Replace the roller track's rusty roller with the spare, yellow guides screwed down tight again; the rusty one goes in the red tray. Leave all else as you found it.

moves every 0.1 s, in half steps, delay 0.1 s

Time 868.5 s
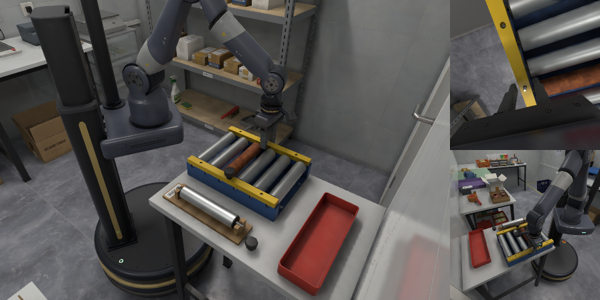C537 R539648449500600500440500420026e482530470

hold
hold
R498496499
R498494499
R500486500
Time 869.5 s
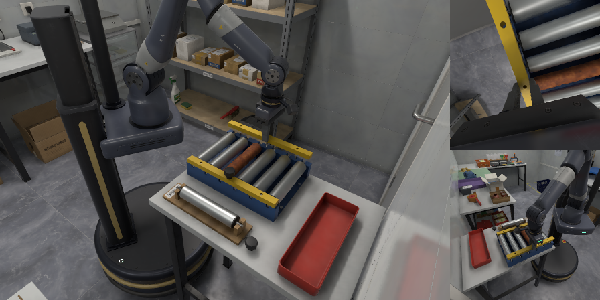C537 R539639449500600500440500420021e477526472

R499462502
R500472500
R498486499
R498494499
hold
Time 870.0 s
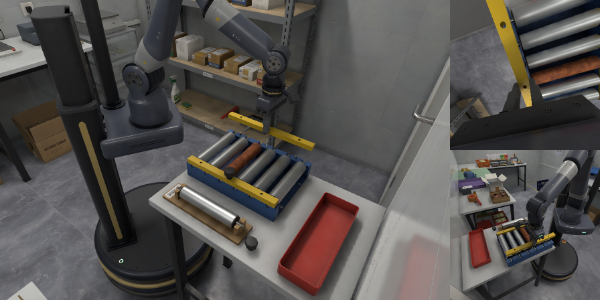C537 R539633449500600500440500420021e474524473

hold
R503498488500504500500
R509498473500512500500
R518498451500526500500
R525496432500540500500
R528496420500548500500
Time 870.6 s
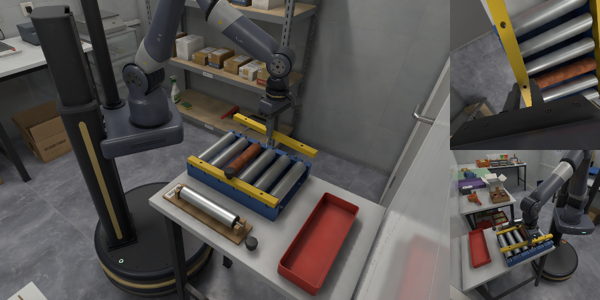C537 R542633441500600500430500429021e476526470

R529494418499554497500
R527496422499556497500
R525496426500556500500
R526498428500556500500
R525498430498556499500
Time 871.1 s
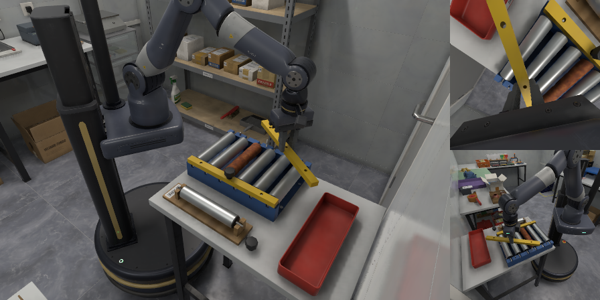C537 R550632420500600500404500473021e483534459

R523500435498556499500
R522502437500558500500
R521506439501558498500
R520510445501556498500
R518518451498556499500
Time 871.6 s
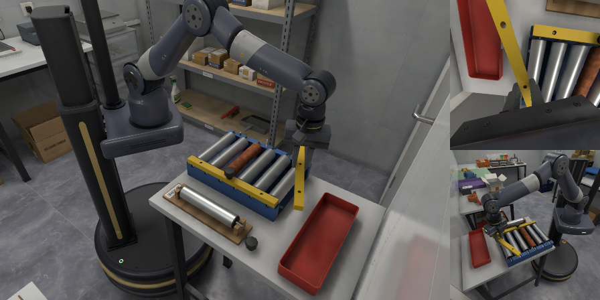C537 R556633402500600501403500526021e490545449

R515530456498554499500
R509550473500538500500
R503570488500522500500
R502582496498510499500
R500578500
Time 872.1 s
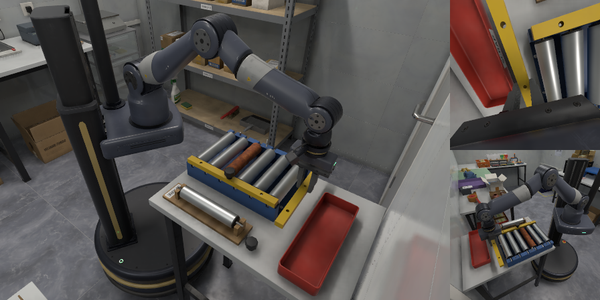C537 R559649394500600500419500559021e496559441

R499564502
R499546502
R499530502
R499522502
R499510502
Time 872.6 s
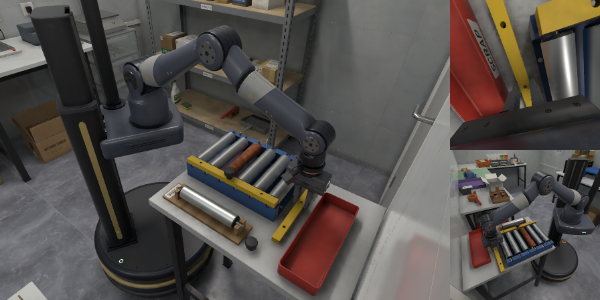C537 R559662394500600500419500559021e499564439

hold
hold
R497502501502500501510
hold
hold
R499496502
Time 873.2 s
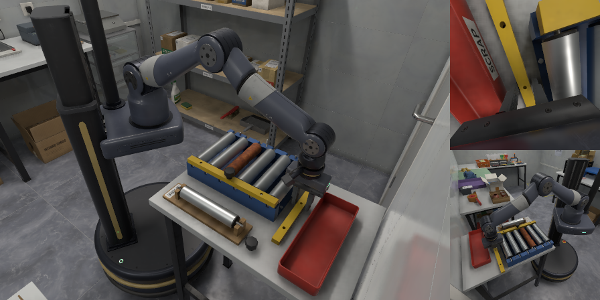C537 R559663394500600500419500559031e499565439

R499490502
R499480502
R499464502
R497442501
R495426502498504499500
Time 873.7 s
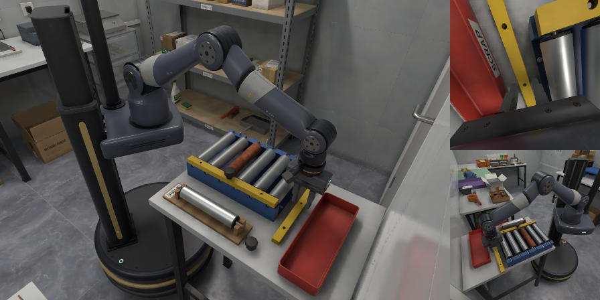C537 R559657394500600500419500559031e497561440

R492420503500512500500
R472422506500530500500
R443426512501552498500
R415438518501570498519
R397458523500578500500
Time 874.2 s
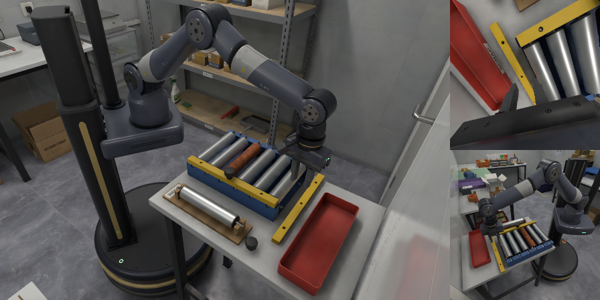C537 R553639395500600500435500576031e490549444

R390474524500580500500
R387484525502582501500
R389496526502580501500
R387504525502582501500
R403512521500576500500
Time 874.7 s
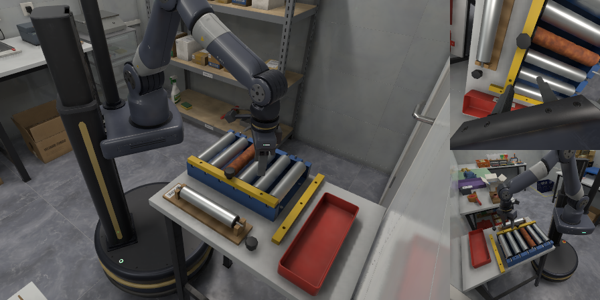C537 R521632402500600500511500599050e468528453

R420520518500570500500
R449530513502550501500
R477540506502526501500
R495542502499510502500
R500534500
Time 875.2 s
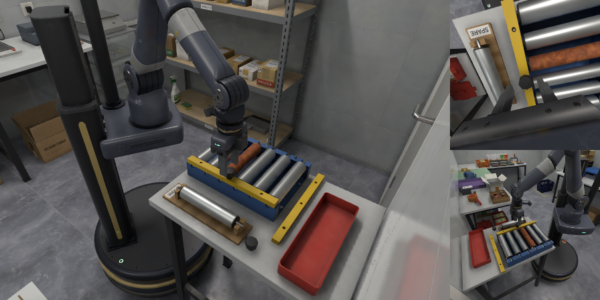C537 R506640405500600500554499584050e464526453

R500522500500500500500
hold
hold
R499498502
hold
R502500501500500500491
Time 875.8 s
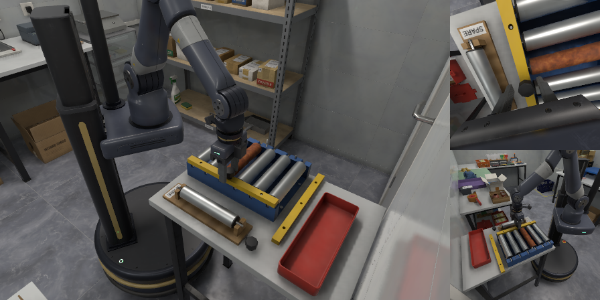C537 R506644405500600500555500584050e465527452

R504500500
R504498500500500500460
R502498501500500500460
hold
hold
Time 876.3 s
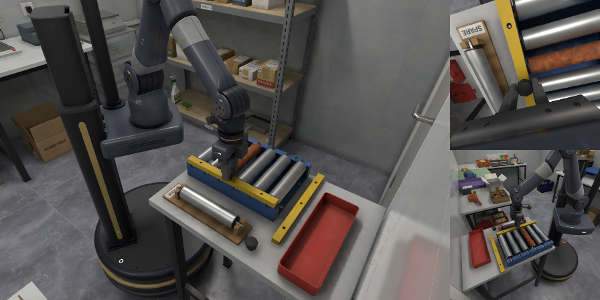C537 R507644405500600500555500584030e466527451

R500498500500476500500
R500498500500432500500
R500498500498402499500
R500498500498392499500
R500498500497388501500
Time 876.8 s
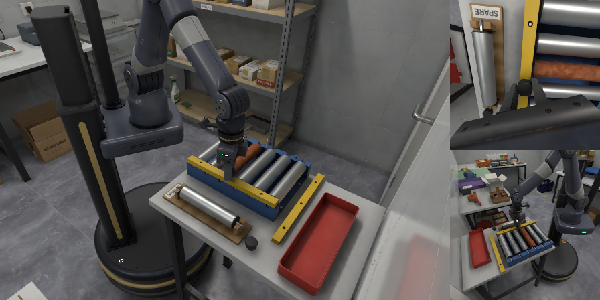C537 R507644405500600501504499600030e466527451

R500498500497390501500
R500498500497390501500
R500498500497390501500
R501498498497390501500
R501496498498388499500
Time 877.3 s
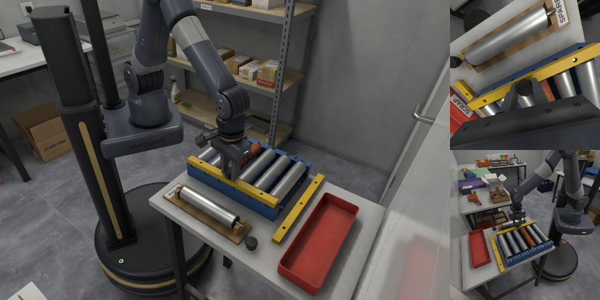C537 R507644405500600501424499565030e466527451

R501496498498388499500
R501496498498390499500
R501496498498390499500
R501496498498390499500
R501496498498392499500
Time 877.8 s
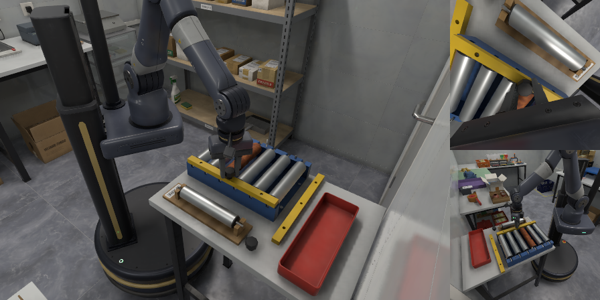C537 R507644406500600501410500457030e466527451

R501496498498390499500
R501496498498388499500
R503496499498390499500
R503496499498390499500
R503496499498390499500
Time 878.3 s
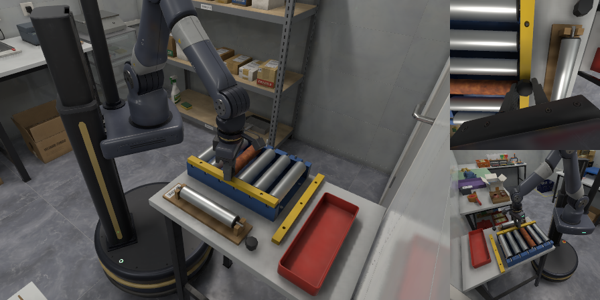C537 R507644405500600501489501401030e466527451

R503496499498388499500
R503496499498392499500
R502494501498392499500
R502494501498388499500
R502494501498388499500
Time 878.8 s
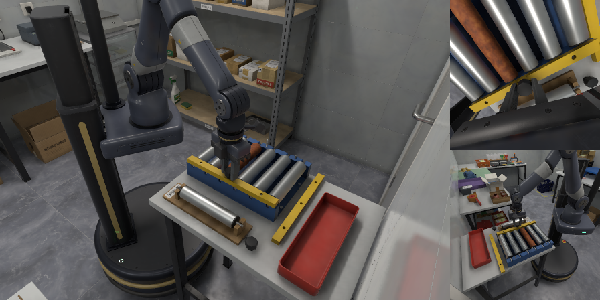C537 R507644405500600501579501439030e466527451

R502494501498390499500
R502494501498390499500
R502494501498388499500
R500494500498414499500
R500494500498460499500
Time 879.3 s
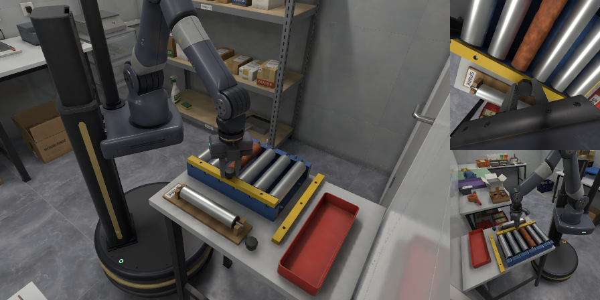C537 R507644405500600501596500528030e466527451

hold
hold
R499498502500500500500
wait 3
R499498502500500500511
hold
hold
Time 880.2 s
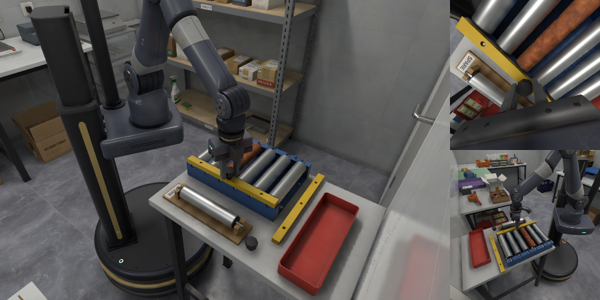C537 R507644405500600500590500545035e466527452

hold
R500500500500504500500
R500498500500536500500
R500496500501580498500
R500496500499604497500
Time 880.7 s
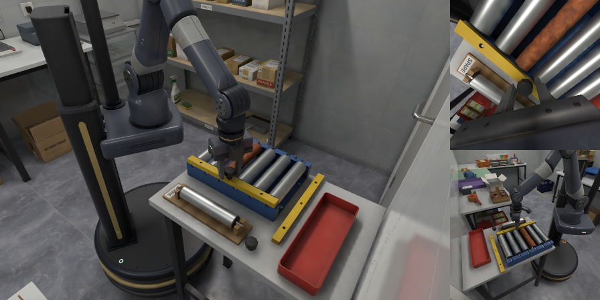C537 R507643405500600500596500527041e466527452

R499498502500610500500
R499500502500612500500
R499500502500612500500
R499500502501610498500
R500500500501610498500
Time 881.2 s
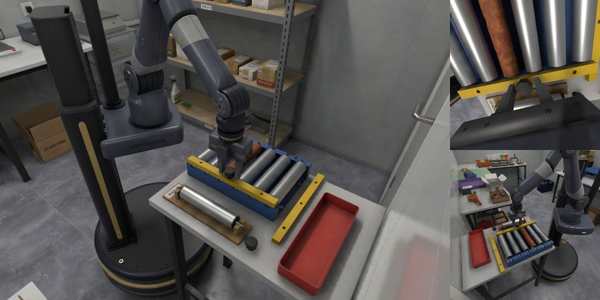C537 R507643405500600500573500431041e465527452

R500500500502610501500
R499500502502612501500
R499500502501610498500
R500500500499612497500
R500500500500612500500
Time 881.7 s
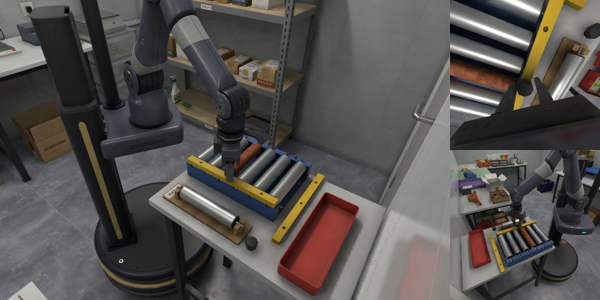C537 R507643405500600500478500402041e465527452

R499498502502610501500
R499498502501610498500
R500500500499608497500
R500500500500610500500
R499500502502612501500
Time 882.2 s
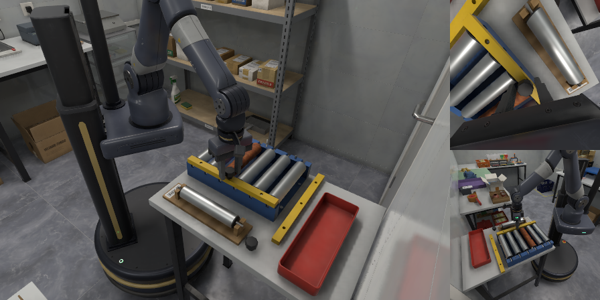C537 R507644405500600500406500467041e466527452

R499500502501612498500
R498500499501612498500
R498498499501610498500
R499500502500610500500
R499500502500574500500
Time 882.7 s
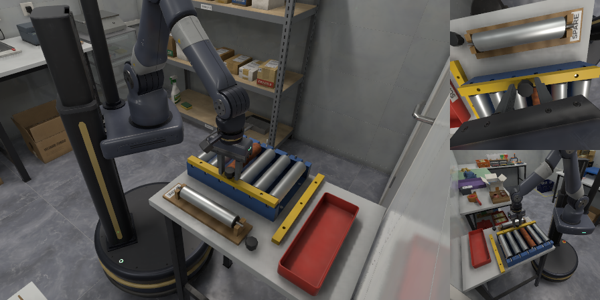C537 R507644405500600500417500556041e466527451

R499500502500528500500
R500498500
R500498500500500500460
hold
hold
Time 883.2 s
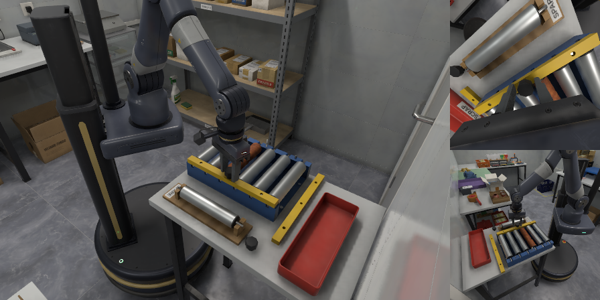C537 R507644405500600500441500580040e466527451

hold
R502500501498498499500
R502500501498462499500
R502498501498418499500
R500498500498396499500
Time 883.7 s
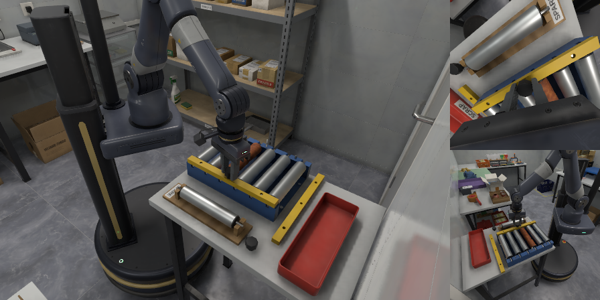C537 R507644405500600500426500567030e466527451

R500498500498392499500
R500498500498392499500
R500498500498388499500
R500498500498390499500
R500498500498388499500
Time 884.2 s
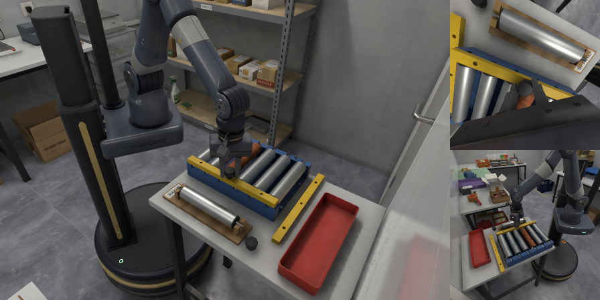C537 R507644405500600500404500473030e466527451

R500498500497388501500
R500498500497390501500
R498498499499388502500
R498496499497386501500
R498496499497388501500
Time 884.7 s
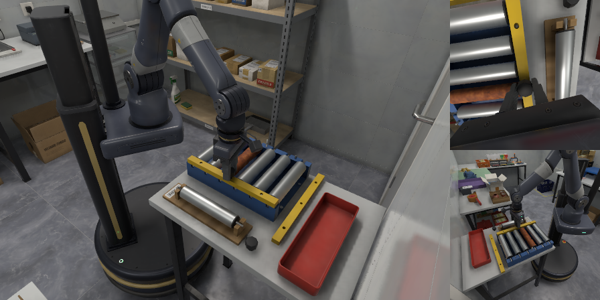C537 R507644405500600501475501403030e466527451

R498496499497390501500
R498496499497388501500
R498496499497390501500
R498496499496390500500
R499496497496390500500
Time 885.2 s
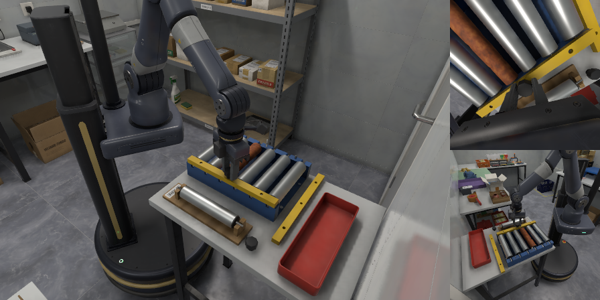C537 R507644406500600501562501422030e466527451

R499496497496388498500
R499496497496388498500
R499494497496388498500
R499494497498390499500
R501494498498424499500
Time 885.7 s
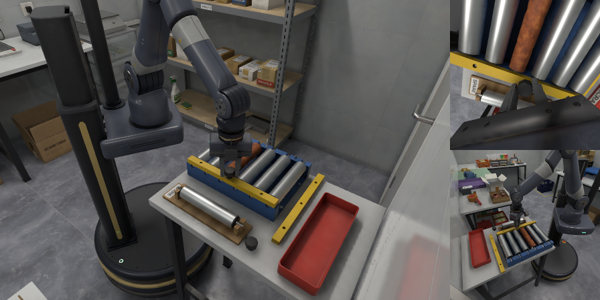C537 R507643406499600501599500512030e466527452

hold
R501494498498494499500
hold
hold
R499500502500500500500
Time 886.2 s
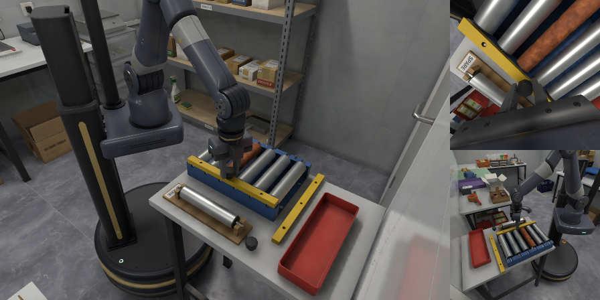C537 R507643406499600501589500545030e466527452

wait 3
R500500500500500500511
hold
hold
R499498502
hold
R500498500498530499500
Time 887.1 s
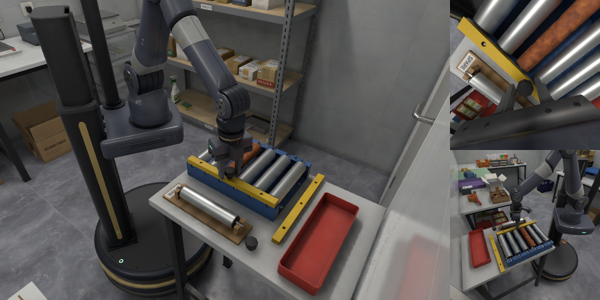C537 R507643406499600501589500545041e466527452

R501496498498574499500
R501496498499604497500
R500498500501608498500
R499500502501610498500
R499500502500612500500
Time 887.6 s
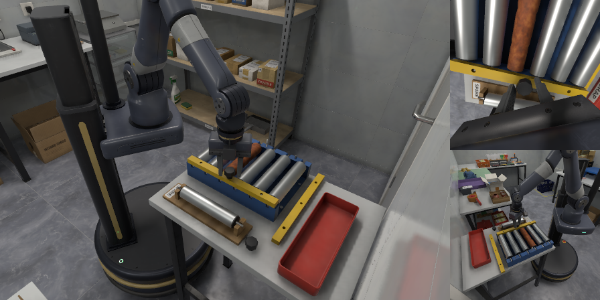C537 R507643405500600500596500471041e465527452

R499500502502612501500
R499500502503610499500
R500500500501610498500
R500498500500612500500
R499500502500610500500
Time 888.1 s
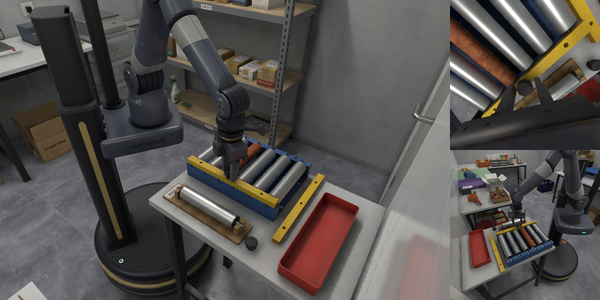C537 R507643405500600500523500403041e465527452

R499500502500610500500
R499500502501612498500
R500500500501610498500
R500500500500612500500
R499500502500610500500
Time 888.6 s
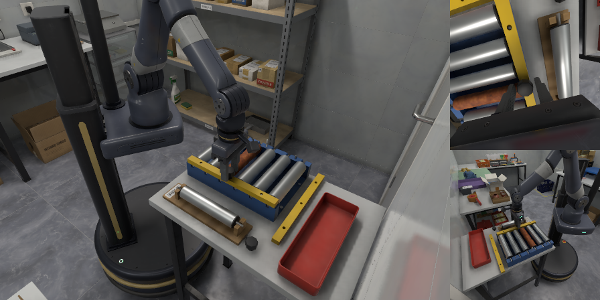C537 R507643405500600500436500423041e465527452

R499498502501610498500
R499498502501612498500
R500500500501610498500
R499500502501612498500
R499500502500610500500
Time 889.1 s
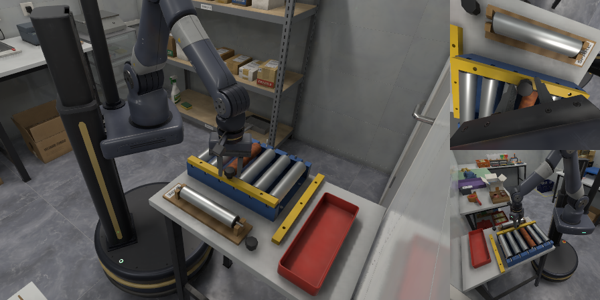C537 R507643405500600500401500516041e465527452

R499500502500610500500
R500500500501580498500
R500498500501536498500
hold
R499500502500500500460
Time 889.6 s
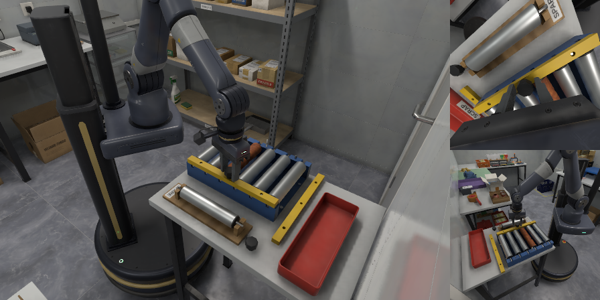C537 R507643405500600500441500581041e465527452

hold
hold
hold
hold
R500498500499472502500
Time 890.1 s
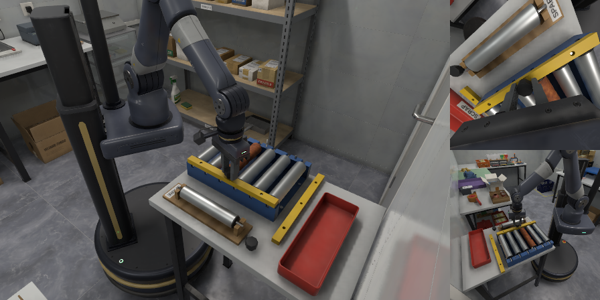C537 R507644405500600500441500581030e465527452

R500498500499426502500
R500498500500398500500
R500498500500390500500
R500498500499390502500
R500498500499390502500
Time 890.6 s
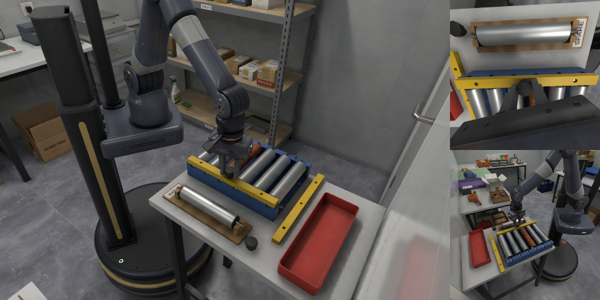C537 R507644405500600500401500517030e465527452

R500498500499390502500
R500496500497388501500
R500496500497388501500
R500496500497390501500
R500496500497388501500
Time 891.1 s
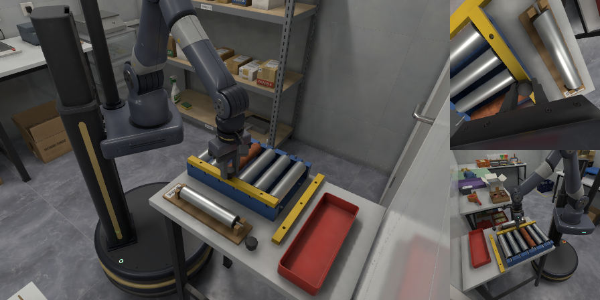C537 R507643405501600501434501424030e465527452

R500496500497388501500
R500496500497388501500
R500496500497390501500
R500496500496390500500
R500496500496392500500
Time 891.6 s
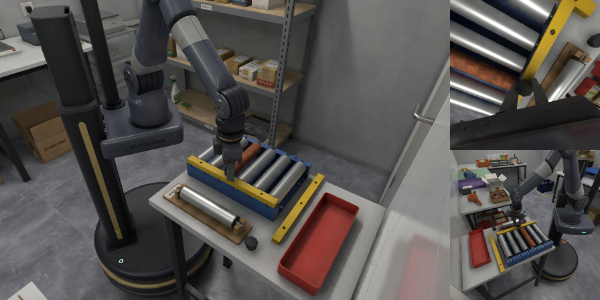C537 R507643405500600502522502403030e465527451

R500496500496388500500
R500494500496390498500
R500494500496390498500
R500494500496390498500
R500494500498390499500
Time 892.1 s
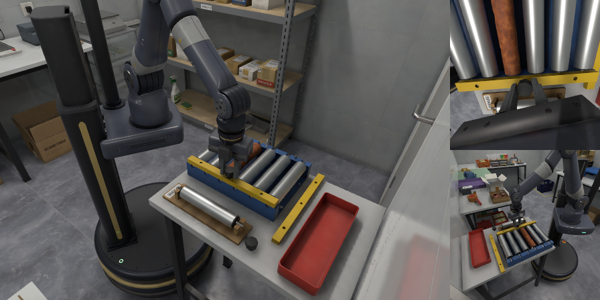C537 R507643405499600501595501468030e466527451

R500494500499390497500
R499494502499418497500
R499494502499462497500
hold
hold
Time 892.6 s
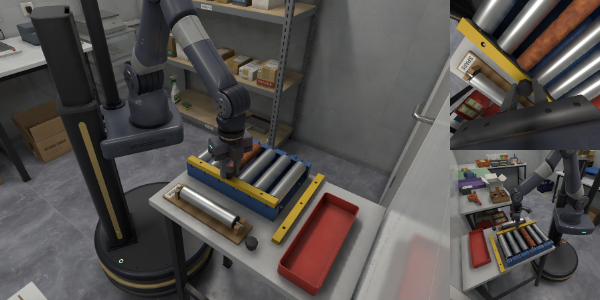C537 R507643405499600500589500545030e466527452

R499498502500500500500
hold
hold
hold
R499498502500500500511
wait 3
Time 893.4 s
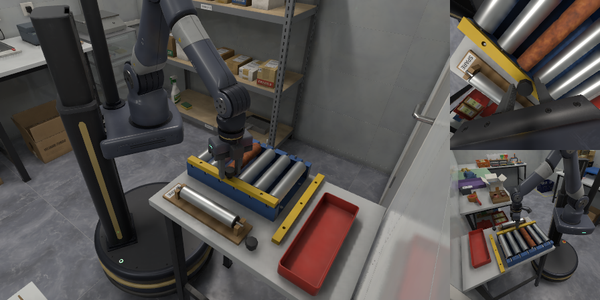C537 R507643405499600500589501545041e466527452

R500500500500506500500
R500498500501542498500
R500496500501584498500
R499496502501606498500
R499498502500610500500
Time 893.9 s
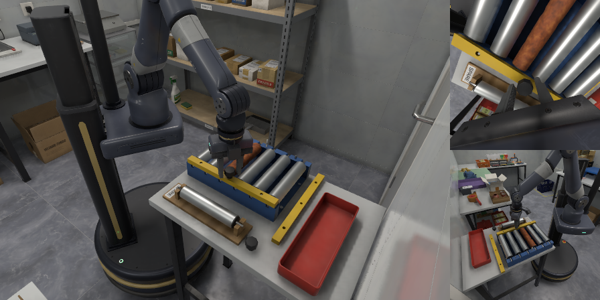C537 R507643405500600500600500506041e465527452

R499500502500612500500
R500500500500612500500
R500500500501610498500
R500500500501610498500
R499500502500610500500
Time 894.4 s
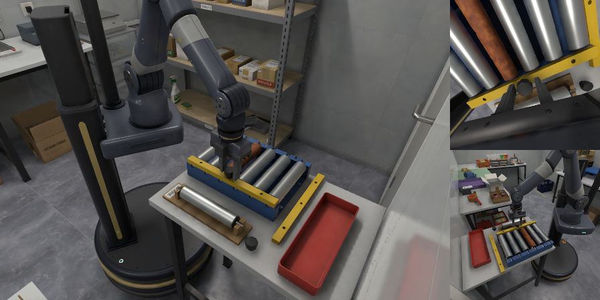C537 R507643405500600500555500417041e465527452

R499500502500608500500
R499500502501610498500
R499500502501610498500
R500500500500610500500
R500500500502610501500
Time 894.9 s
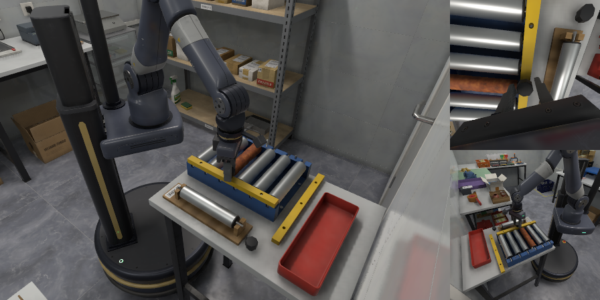C537 R507643405500600500467500406041e465527452

R499500502501612498500
R499498502501610498500
R500498500501612498500
R500500500500608500500
R500500500500610500500
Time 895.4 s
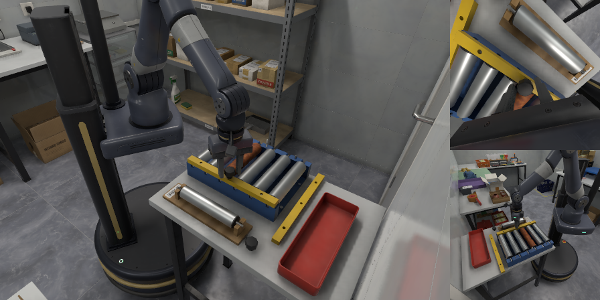C537 R507643405500600500400500490041e465527452

R499500502501610498500
R499500502501612498500
R499498502500606500500
R500498500500568500500
R500500500500528500500
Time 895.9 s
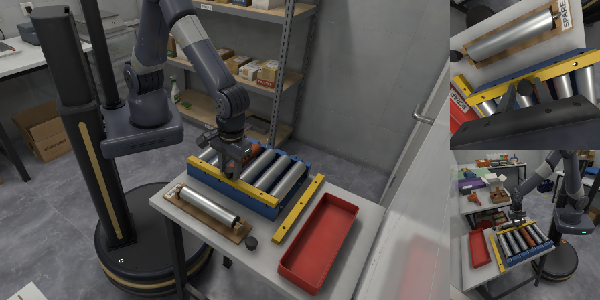C537 R507643405500600500436500577041e466527452

hold
R499500502500500500460
hold
R500498500
R500498500
